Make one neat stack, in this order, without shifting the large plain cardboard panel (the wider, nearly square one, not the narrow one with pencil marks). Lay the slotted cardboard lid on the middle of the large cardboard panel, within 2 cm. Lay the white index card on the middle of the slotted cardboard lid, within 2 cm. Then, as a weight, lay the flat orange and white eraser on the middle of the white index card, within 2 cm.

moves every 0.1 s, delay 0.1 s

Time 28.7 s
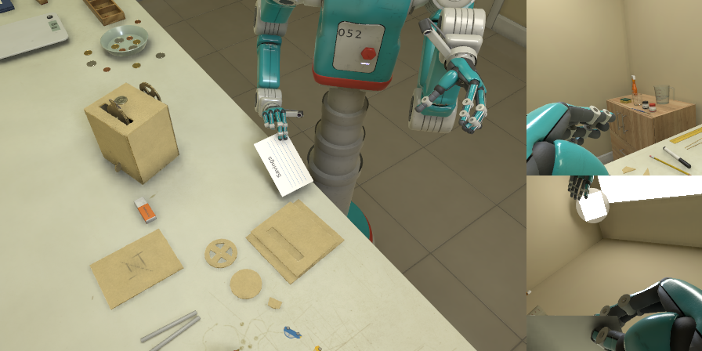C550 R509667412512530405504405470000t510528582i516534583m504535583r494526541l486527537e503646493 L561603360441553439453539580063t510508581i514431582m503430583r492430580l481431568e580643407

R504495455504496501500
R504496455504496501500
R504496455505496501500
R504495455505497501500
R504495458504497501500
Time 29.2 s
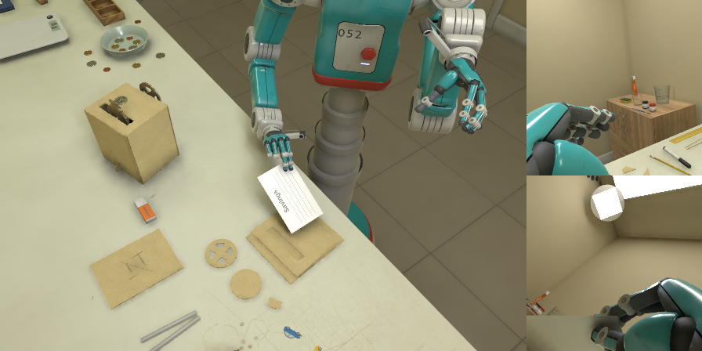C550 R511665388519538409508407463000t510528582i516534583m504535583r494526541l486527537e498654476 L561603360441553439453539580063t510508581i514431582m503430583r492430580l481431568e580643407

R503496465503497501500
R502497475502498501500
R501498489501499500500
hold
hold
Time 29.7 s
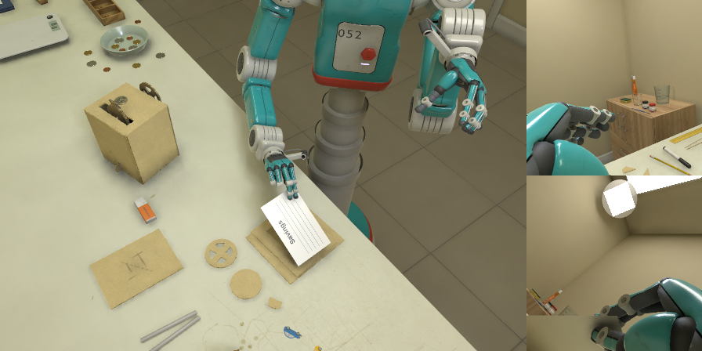C550 R513663372522542412510409459000t510528582i516534583m504535583r494526541l486527537e495656461 L561603360441553439453539580063t510508581i514431582m503430583r492430580l481431568e580643407

hold
R501505499500498500500
R502511499501497500500
R501515501504497501500
R499516505507498502500
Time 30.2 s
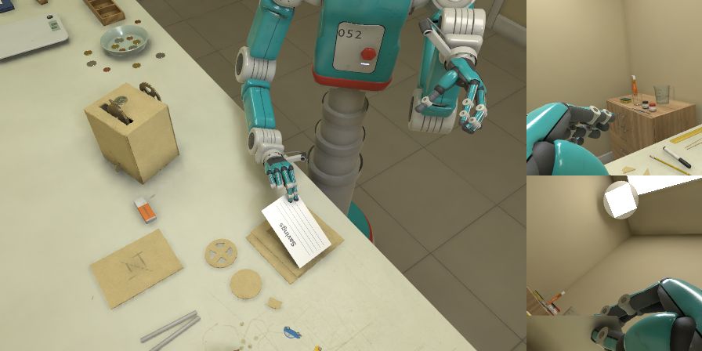C550 R513665371524543413511410459000t510528582i516534583m504535583r494526541l486527537e495655460 L561603360441553439453539580063t510508581i514431582m503430583r492430580l481431568e580643407

R498516507509499503500
R498516507509500503500
R498515506509500503500
R499514505509500502500
R499512504507500502500
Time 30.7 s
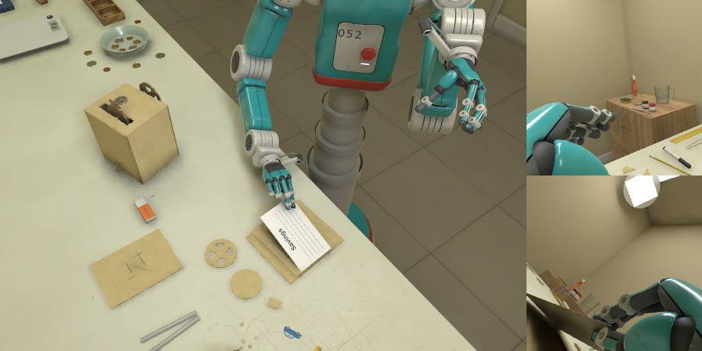C550 R512674374523556420516417446000t510527582i516534583m504535583r494526541l486527537e492654461 L560603360441553439453539580063t510508581i514431582m503430583r492430580l481431568e580643407

R500509503505500502500
R500505502503500501500
hold
hold
hold
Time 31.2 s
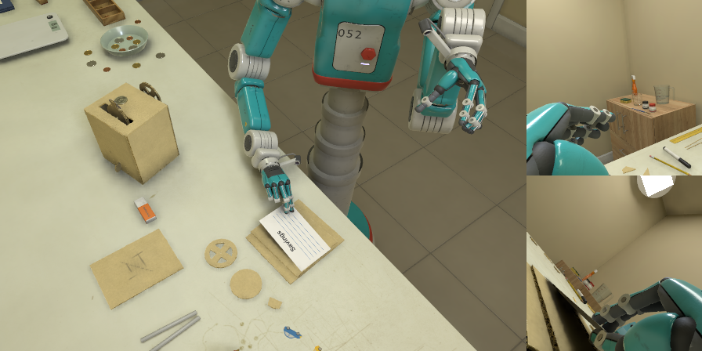C550 R511679375522562425517422440000t510526582i516535584m505537583r494526541l486527537e491654461 L561603360441553439453539580063t510508581i514431582m503430583r492430580l481431568e580643407

Rt501504499i499498499m500498499
Rt500499500i500499500m500499500
Rt500498500i500502500m500502500
Rt500496500i500504500m500505500
Rt500494500i499508499m500508500r500500501l500500501
Rt500493499i500510498m500505499
Rt500497500i500507499m499502500
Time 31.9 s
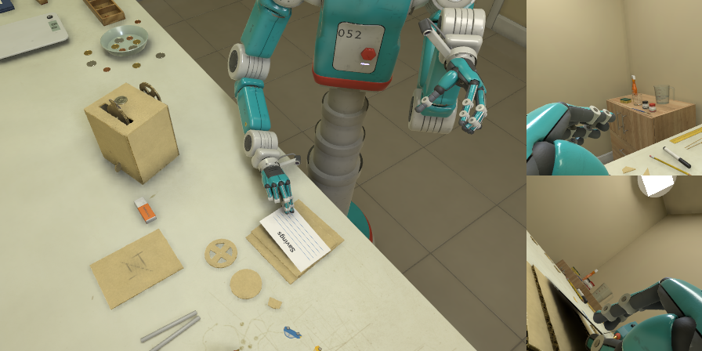C550 R511679375522563425517422440011t510520582i516540584m505542583r494526541l486527537e491654461 L560603360441553439453539580063t510508581i514431582m503430583r492430580l481431568e580643407

Ri500502499r500500502l500499502
Rt500501500
hold
R500499504i500499500
R499499509
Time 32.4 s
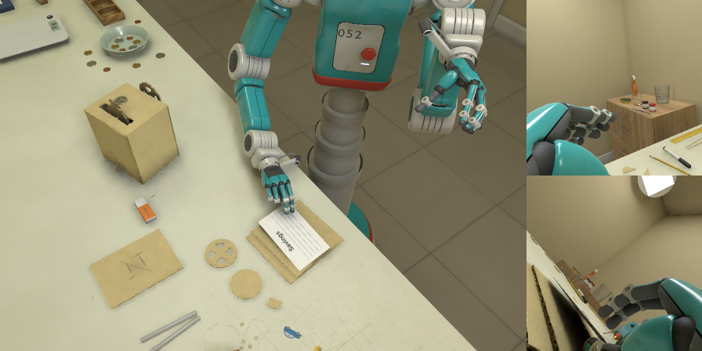C550 R511679375522563425517422440015t510519582i516543582m504543583r494526544l486526539e491654461 L560603360441553439453539580063t510508581i514431582m503430583r492430580l481431568e580643407

R497499515
R494499521
R493489520501501500500
R492473513502503501500
R488468506505506501500
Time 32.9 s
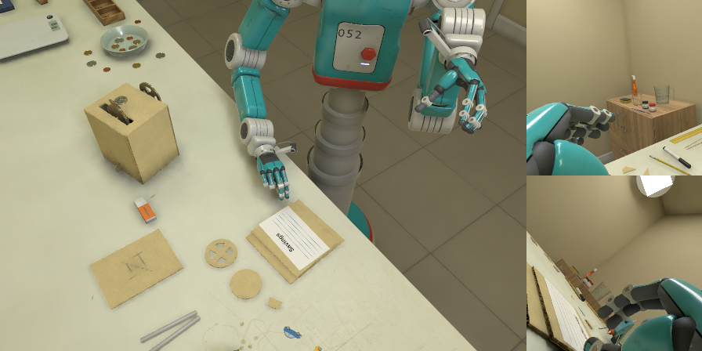C550 R509676383521564426517423439014t510519582i516543583m504543583r494526544l486525539e489652468 L560603360441553439453539580063t510508581i514431582m503430583r492430580l481431568e580643407

R480476501508510501500
R474485499510514501500
R472490498511516502500
R472493498512516502500
R472494498512515502500
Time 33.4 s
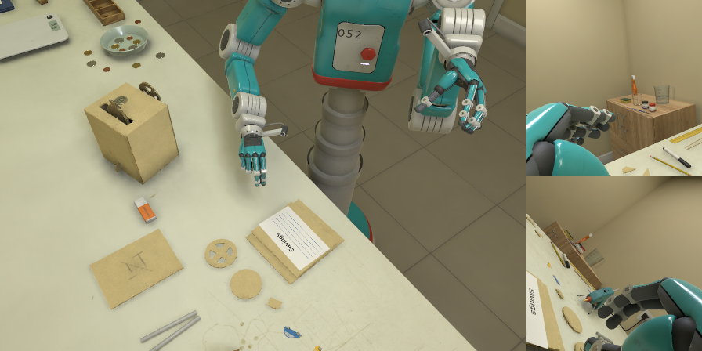C550 R496666383504575434504434425014t510519582i516543583m504543583r494526544l486525539e486650472 L560603360441553439453539580063t510508581i514431582m503430583r492430580l481431568e580643407

R472494498512515502500
R472494498512516502500
R472494497512516502500
R472495497512516502500
R472496498512515502500
